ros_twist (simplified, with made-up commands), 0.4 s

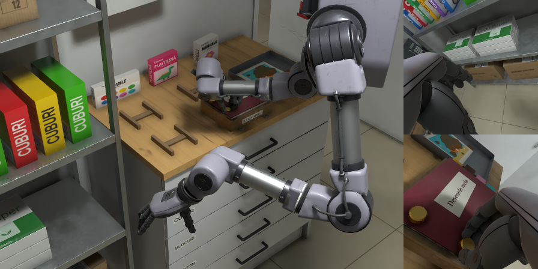R 362 -357 71, 1 0 -100, -62 -78 -1, 13, tips 14 32 123, 22 60 125, 5 60 125, -12 43 56, -28 40 51. L 381 347 179, 0 0 -100, -100 0 0, 96, tips 15 12 123, 26 -105 124, 5 -106 125, -16 -106 122, -40 -102 103. Base. Camera 66 1365 1239, 18 -79 -59, -98 -22 0

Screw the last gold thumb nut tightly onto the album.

right_twist: {linear: {x: -0.002, y: 0.001, z: 0.007}, angular: {x: 0.00, y: 0.01, z: -0.30}}
right_gripper: {position: 0.015}
right_thumb: {thumb_x: -0.011, thumb_y: -0.057, thumb_z: 0.021}
right_index: {index_x: 0.002, index_y: 0.036, index_z: 0.013}
right_middle: {middle_x: 0.000, middle_y: 0.028, middle_z: 0.012}
right_ring: {ring_x: 0.000, ring_y: 0.000, ring_z: 0.000}
right_little: {little_x: 0.000, little_y: 0.000, little_z: 0.000}
left_twist: {linear: {x: 0.000, y: 0.000, z: 0.000}, angular: {x: 0.00, y: 0.00, z: 0.00}}
left_gripper: {position: 0.096}
left_thumb: {thumb_x: 0.000, thumb_y: 0.000, thumb_z: 0.000}
left_index: {index_x: 0.000, index_y: 0.000, index_z: 0.000}
left_middle: {middle_x: 0.000, middle_y: 0.000, middle_z: 0.000}
left_ring: {ring_x: 0.000, ring_y: 0.000, ring_z: 0.000}
left_little: {little_x: 0.000, little_y: 0.000, little_z: 0.000}
cmd_vel: {linear: {x: 0.000, y: 0.000}, angular: {z: 0.000}}
